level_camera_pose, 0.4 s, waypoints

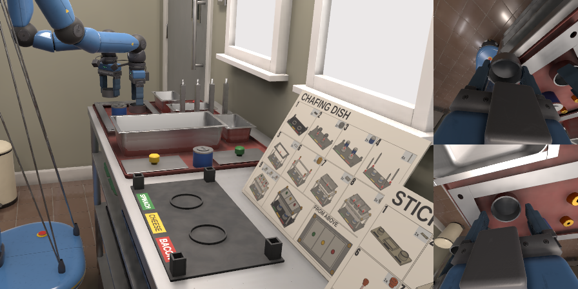R -304 435 1811, 0 100 0, 35 0 -94, 82. L -437 430 1911, 0 100 0, 81 0 -58, 67. Base. Camera 490, 1 32 95, 100 -4 0
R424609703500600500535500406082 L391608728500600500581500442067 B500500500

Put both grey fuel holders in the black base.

R424617703 L391608728500600500581500442058
